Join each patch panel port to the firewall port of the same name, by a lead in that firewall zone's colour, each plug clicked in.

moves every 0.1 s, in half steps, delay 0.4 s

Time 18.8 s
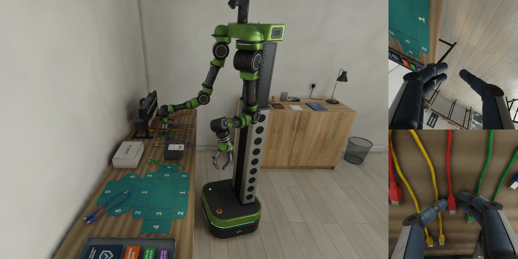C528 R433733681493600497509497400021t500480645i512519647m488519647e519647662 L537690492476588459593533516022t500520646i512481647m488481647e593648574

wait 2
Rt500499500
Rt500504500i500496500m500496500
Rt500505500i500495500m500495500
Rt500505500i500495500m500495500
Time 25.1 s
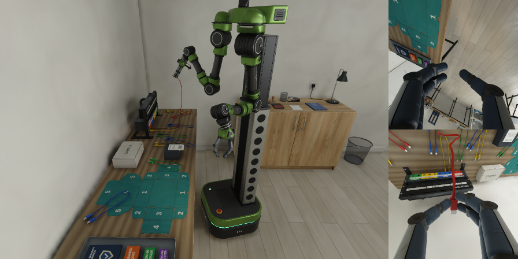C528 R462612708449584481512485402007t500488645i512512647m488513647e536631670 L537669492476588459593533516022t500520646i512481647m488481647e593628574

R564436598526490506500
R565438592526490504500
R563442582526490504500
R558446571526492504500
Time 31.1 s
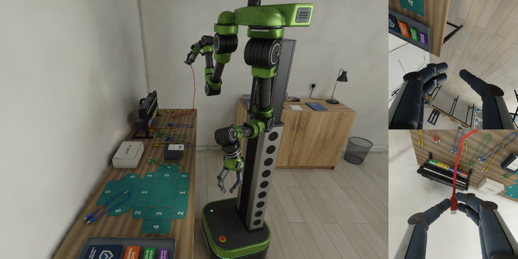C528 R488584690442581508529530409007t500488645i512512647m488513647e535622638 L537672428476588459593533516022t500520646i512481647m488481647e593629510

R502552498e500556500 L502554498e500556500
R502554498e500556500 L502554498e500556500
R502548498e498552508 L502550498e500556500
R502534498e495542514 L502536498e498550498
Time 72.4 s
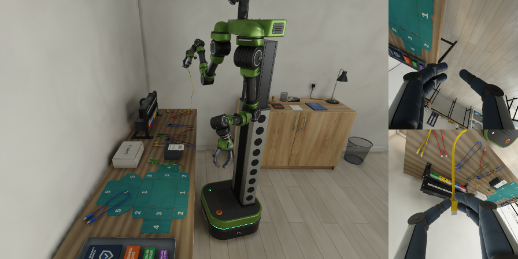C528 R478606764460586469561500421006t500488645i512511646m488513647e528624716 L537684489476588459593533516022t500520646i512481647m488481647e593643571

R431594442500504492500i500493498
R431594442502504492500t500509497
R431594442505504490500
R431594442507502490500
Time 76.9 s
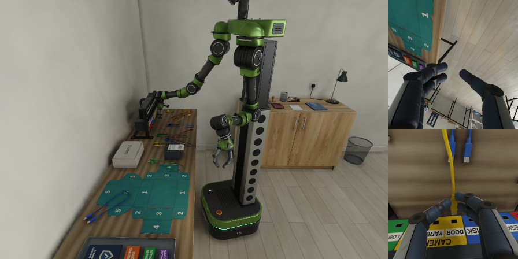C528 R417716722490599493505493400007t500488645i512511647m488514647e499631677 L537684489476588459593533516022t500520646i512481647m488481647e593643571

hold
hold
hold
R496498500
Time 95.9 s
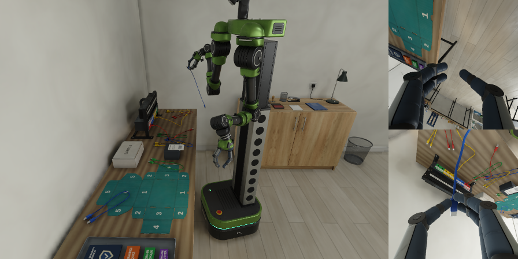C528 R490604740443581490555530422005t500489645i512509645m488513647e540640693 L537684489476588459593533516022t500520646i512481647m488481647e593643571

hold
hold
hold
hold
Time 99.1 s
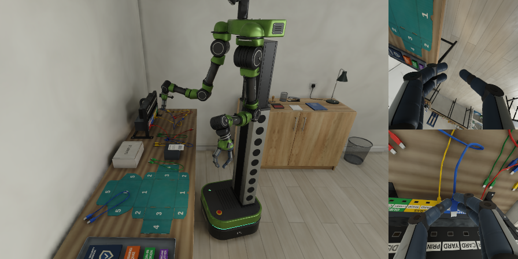C528 R427693712484598491520494402005t500489645i512509645m488514647e519642669 L537684489476588459593533516022t500520646i512481647m488481647e593643571

R484538497
hold
hold
hold
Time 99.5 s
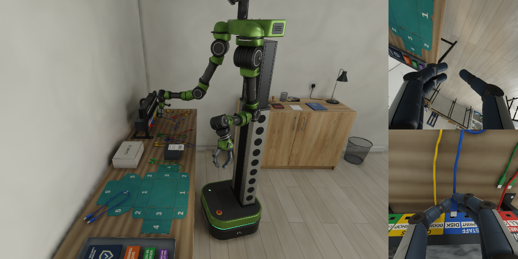C528 R421711711489599497507498400005t500489645i512509645m488514647e510638670 L537684489476588459593533516022t500520646i512481647m488481647e593643571

hold
hold
hold
hold
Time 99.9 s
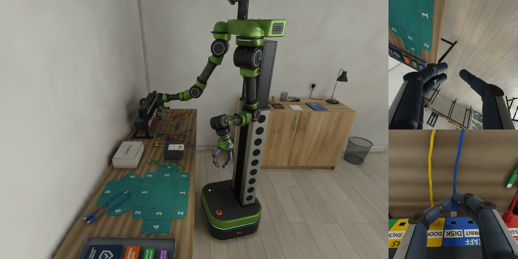C528 R419716711490599500504500400005t500489645i512509645m488514647e505636670 L537684489476588459593533516022t500520646i512481647m488481647e593643571

hold
R502498502
hold
hold
hold
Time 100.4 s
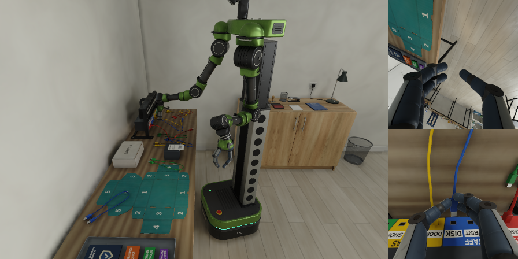C528 R419716711489599500504500400005t500489645i512509645m488514647e505636670 L537684489476588459593533516022t500520646i512481647m488481647e593643571

hold
R506504494498506500500
R511514487496512498500
R519526477494522498500
R524534471494528498500
R526542468496532498500
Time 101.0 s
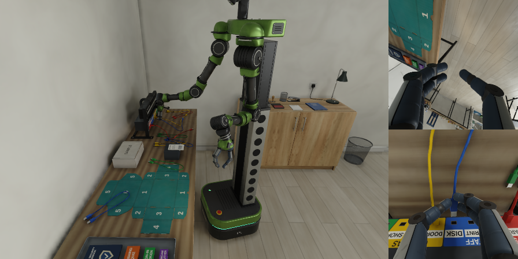C528 R419716711489599500504500400005t500489645i512509645m488514647e505636671 L537684489476588459593533516022t500520646i512481647m488481647e593643571

R524548467496534496500
R516556475498528496500
R505558484
R492550494500508498500
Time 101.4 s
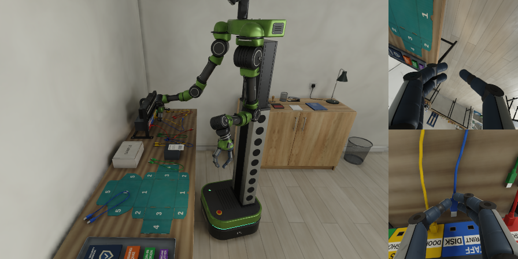C528 R421719708490600498495498400005t500489645i512509645m488514647e504635670 L537684489476588459593533516022t500520646i512481647m488481647e593643571

R488536499t500505498m500493497
R490520499500502500500t500502499i500499499m500498499
Rt500499500i500501500m500501500
Rt500498500i500503501m500502500
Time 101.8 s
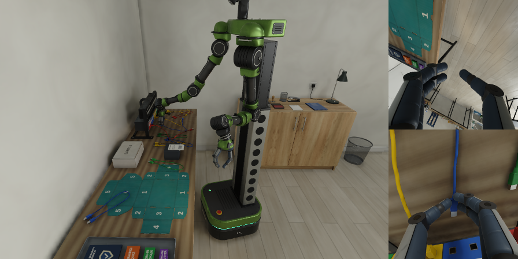C528 R424728704492600498479497402005t500489645i512509645m488514647e499632670 L537684489476588459593533516022t500520646i512481647m488481647e593643571

Rt500498500i500505501m500504500
Rt500497499i500506501m500505500
Rt500494500i500509502
R502498500t500493500i500507501m500502499
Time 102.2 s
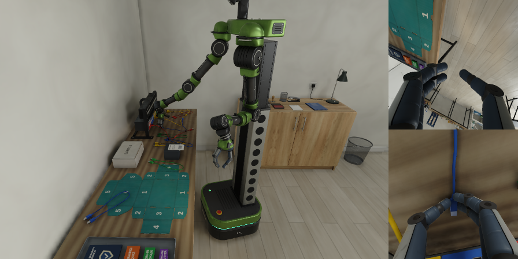C528 R422733704492600499477497403007t500487645i512508644m488514647e490626672 L537684489476588459593533516022t500520646i512481647m488481647e593642571

Rt500494501
Rt500495500
Rt500501501i500496500m500495500
Rt500503500
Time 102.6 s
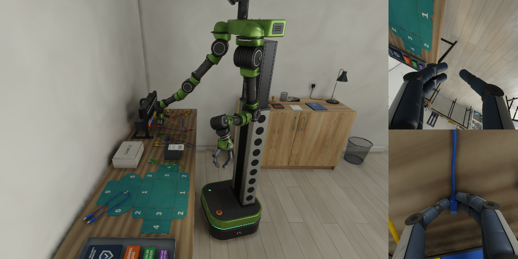C528 R422733704492600498477497403016t500484645i512514646m488519647e490626672 L537684489476588459593533516022t500520646i512481647m488481647e593643571

Rm500495500
Rt500505500i500496500m500495500
Ri500496500m500495500
Rt500504500i500496500m500495500
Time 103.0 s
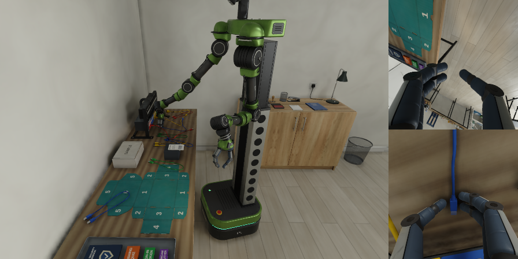C528 R422733704492600499477497403023t500478645i512518646m488518647e490626672 L537684489476588459593533516022t500520646i512481647m488481647e593643571

Rt500505500i500496500m500495500
Rt500499500i500496500m500500499
Rt500499500i500495500m500500499
Rt500503499i500499500m500496499
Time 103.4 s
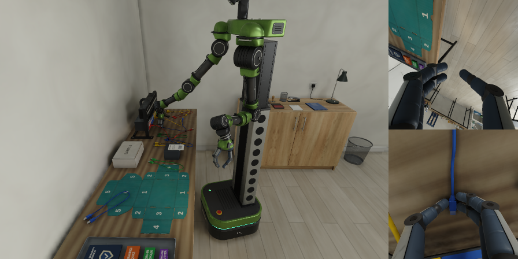C528 R422733704492600499477497403012t500483645i512513646m488512647e490626672 L537684489476588459593533516022t500520646i512481647m488481647e593643571

Rt500507498i500498499m500493498
Rt500510496i500495497m500491497
hold
Rt500509497
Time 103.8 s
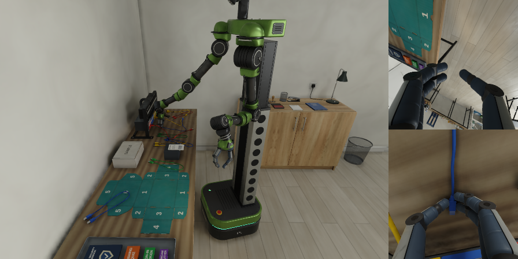C528 R422733704492600499477497403010t500484646i512509647m488512647e490626672 L537684489476588459593533516022t500520646i512481647m488481647e593643571

hold
hold
R502484500
R502468500500498500500
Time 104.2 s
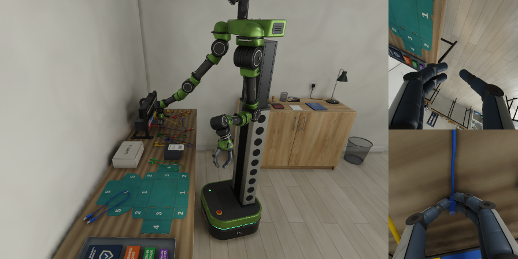C528 R422733704492600499477497403007t500485645i512509646m488511647e490626672 L537684489476588459593533516022t500520646i512481647m488481647e593643571

R502444500500494502500
R504426500500490502500
R506406504500486502500
R507396510500480502500
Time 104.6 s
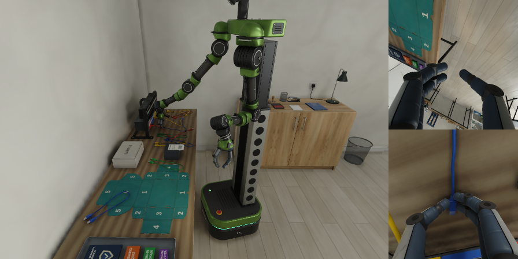C528 R422732704492600499477497403007t500485645i512509646m488511647e491626672 L537684489476588459593533516022t500520646i512481647m488481647e593643571

R508400525502476502500
R510418537504474504500
R500462536504476502500
R488506529504478502500
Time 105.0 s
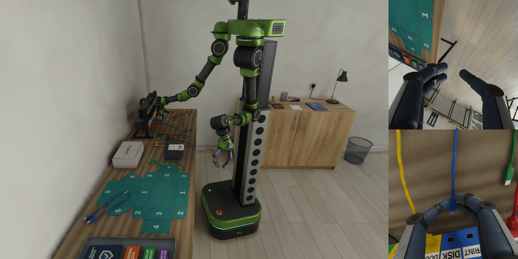C528 R422721705492600498483497402007t500485645i512509646m488511647e501633669 L537684489476588459593533516022t500520646i512481647m488481647e593643571

R481534515504482502500
R480542507504486502500
R486528501
R494516500
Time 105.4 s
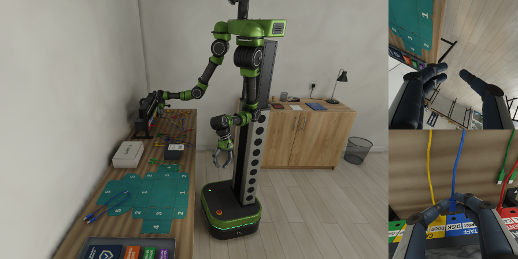C528 R422709710490600498496498400007t500485645i512509646m488511647e509637669 L537684489476588459593533516022t500520646i512481647m488481647e593643571

hold
hold
hold
hold
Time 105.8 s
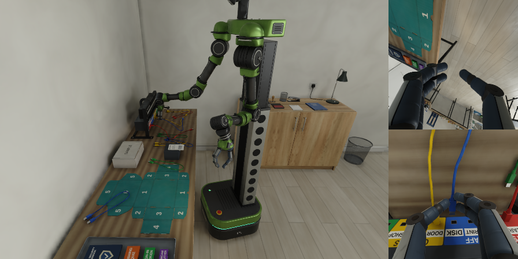C528 R419715711490599499504500400007t500485645i512509646m488511647e505636671 L537684489476588459593533516022t500520646i512481647m488481647e593643571

hold
R492498500498496500500
R484498501496492500500
R476498502492488500500
R476498502492488500500
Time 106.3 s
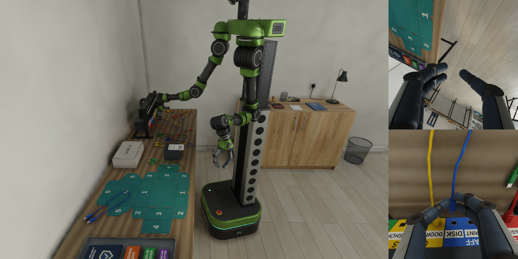C528 R419716711489599499504500400007t500485645i512509646m488511647e505636671 L537684489476588459593533516022t500520646i512481647m488481647e593643571

R476498501494490500500
R480498499
R484498499498498500500
R486498499
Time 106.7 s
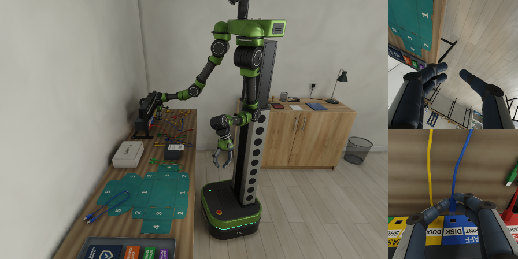C528 R416716711490599496508497400007t500485645i512509646m488511647e503634672 L537684489476588459593533516022t500520646i512481647m488481647e593643571

R488498499
R488498499
R490498499
R492498500
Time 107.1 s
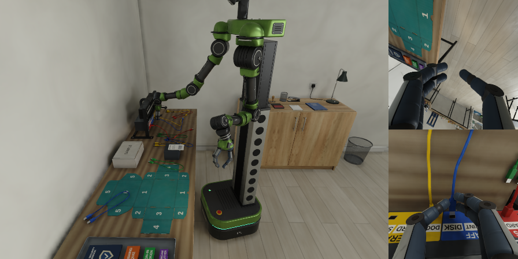C528 R413716711490599494511495401007t500485645i512509646m488511647e499632673 L537684489476588459593533516022t500520646i512481647m488481647e593643571

R490496499
R490496499
R488496499
R488496499
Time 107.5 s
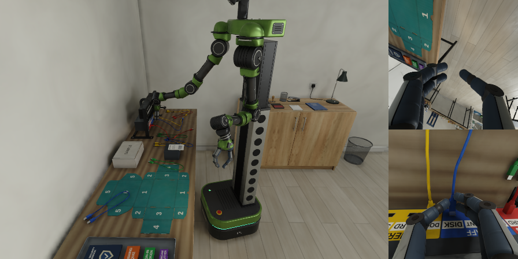C528 R411716711491599493511495401007t500486645i512509646m488511647e496629674 L537684489476588459593533516022t500520646i512481647m488481647e593643571

hold
hold
hold
R490498499500500506500t500510496i500493497m500490496
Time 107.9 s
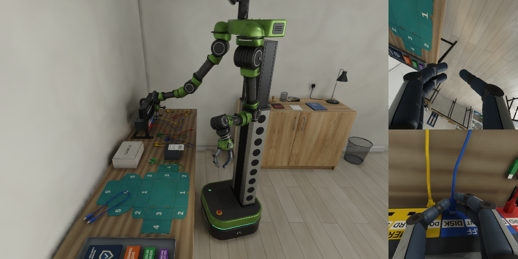C528 R410716711491599493511495401007t500486645i512509646m488511647e494628674 L537684489476588459593533516022t500520646i512481647m488481647e593643571

R486498501502500508500t500512495i500492496m500488495
R484498501i500491496
R480496501t500512495
R478496499500500504500
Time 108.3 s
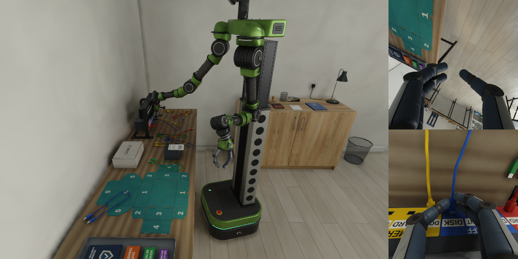C528 R410716711491599494511495401007t500486645i512509646m488511647e493627674 L537684489476588459593533516022t500520646i512481647m488481647e593643571

R474496500
R472496500
R470496500
hold
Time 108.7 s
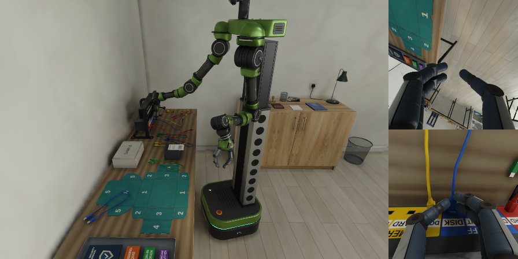C528 R409716711489599494511495401007t500486645i512509646m488511647e493628674 L537684489476588459593533516022t500520646i512481647m488481647e593643571

hold
hold
hold
hold
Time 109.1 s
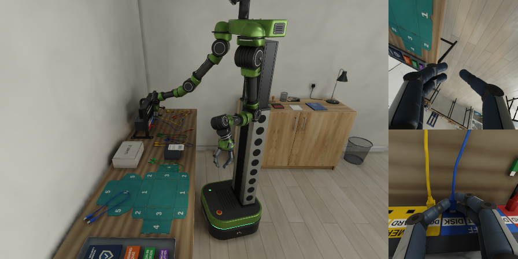C528 R408717711490599494511495401007t500486644i512510646m488511647e491626675 L538684489476588459593533516022t500520646i512481647m488481647e593643571

hold
R494498500
R502498498i500491497
R504498498t500507497i500495498m500493497
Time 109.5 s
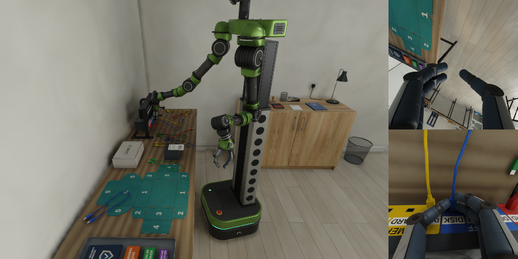C528 R407716711489599494511495401007t500486644i512510646m488511647e490625675 L538684489476588459593533516022t500520646i512481647m488481647e593643571

Rt500500499i500503500m500502499
Rt500494501i500508501m500508500
R502498498t500494501i500509501m500508500
Rt500494501i500508501
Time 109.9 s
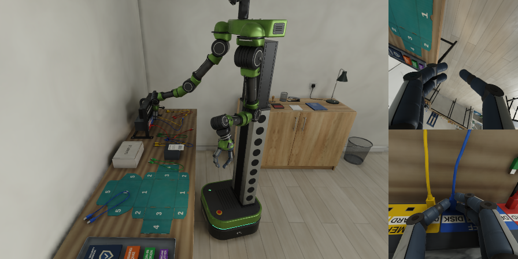C528 R407716711488599494511495401007t500486645i512510646m488511647e491626675 L537684489476588459593533516022t500520646i512481647m488481647e593643571

Rt500498501i500503501
Ri500501500
Rt500501500
hold
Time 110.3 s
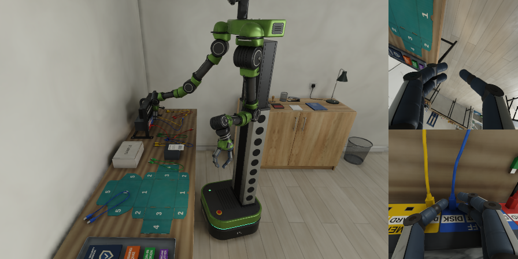C528 R407716711488599494512495401020t500481645i512517646m488517647e493627674 L537684489476588459593533516022t500520646i512481647m488481647e593643571

hold
R510478501
R522458499500502500500
R543442491496506500500
R560438474494512498500
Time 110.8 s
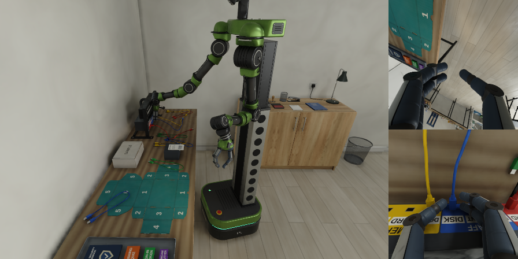C528 R408716711488599494511495401022t500480646i512519647m488519647e493628674 L537684489476588459593533516022t500520646i512481647m488481647e593643571

R566454438490518497500
R566472404490524495500
R562490380490526495500
R556498369492526496500
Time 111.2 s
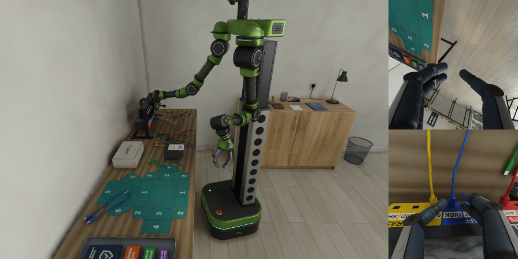C528 R411710711487599493510494401022t500480646i512519647m488519647e498631673 L537684489476588459593533516022t500520646i512481647m488481647e593643571

R554504365494526494500
R553506365496526494500
R555506365498526494500
R552504367500526494500
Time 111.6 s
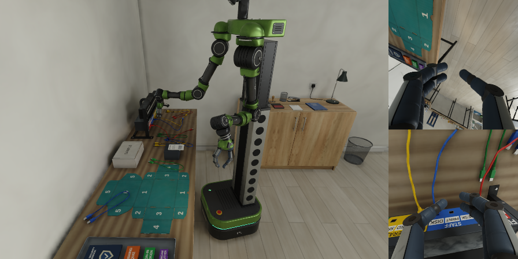C528 R421706696488599490497489401022t500480646i512519647m488519647e510638667 L537684489476588459593533516022t500520646i512481647m488481647e593643571

R553504365504526494500
R552506367504524494500
R550516373506524494500
R545526385508524495500
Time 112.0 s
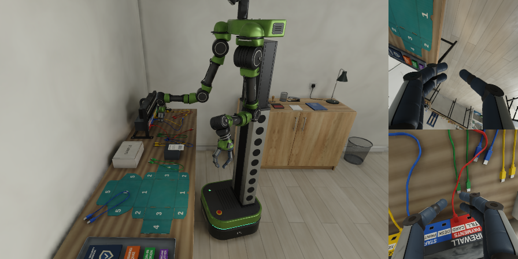C528 R429707675489599490482488402022t500480646i512519647m488519647e517642660 L537684489476588459593533516022t500520646i512481647m488481647e593643571

R538544408510524495500
R526554434510520497500
R516560463508516497500
R507554482506512498500
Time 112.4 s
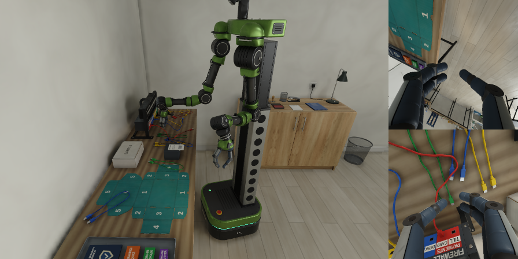C528 R437708654491599495469492405022t500480646i512519647m488519647e521643655 L537684489476588459593533516022t500520646i512481647m488481647e593643571

R504538494
R502520498502504500500
hold
R502500500
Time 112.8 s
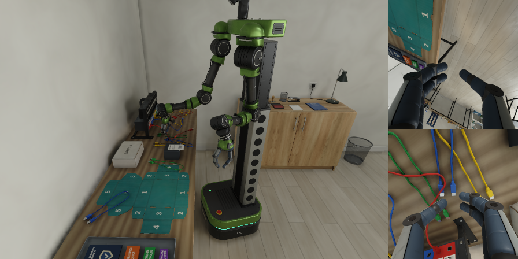C528 R441717644493600502458499409022t500480646i512519647m488519647e519642650 L537684489476588459593533516022t500520646i512481647m488481647e593643571

hold
hold
hold
R499502488492500494500
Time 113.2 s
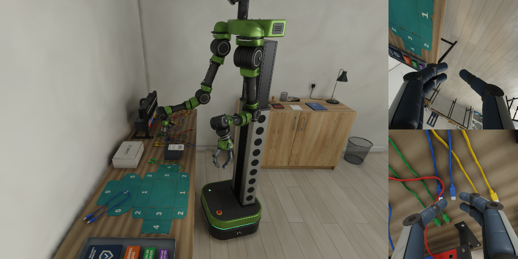C528 R441721643493600503456500410022t500480646i512519647m488519647e517641649 L537684489476588459593533516022t500520646i512481647m488481647e593643571

R497508478487500489500
R497524478
R499540488
R506550504
R511548517
R513544521
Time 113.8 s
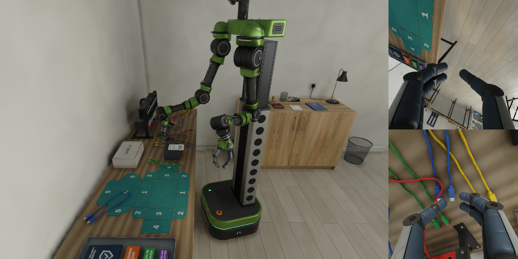C528 R441721642496600501456499410022t500480646i512519647m488519647e515640649 L537684489476588459593533516022t500520646i512481647m488481647e593643571

R511538517
R505526510
R504514504
Rt500499500
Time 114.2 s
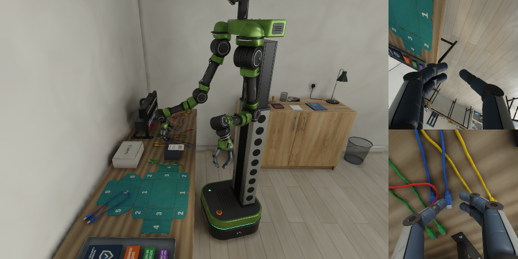C528 R441728641498600498456497410022t500480646i512519647m488519647e511639648 L537684489476588459593533516022t500520646i512481647m488481647e593643571

hold
Rt500504500i500495500m500494500
hold
Ri500495500m500494500
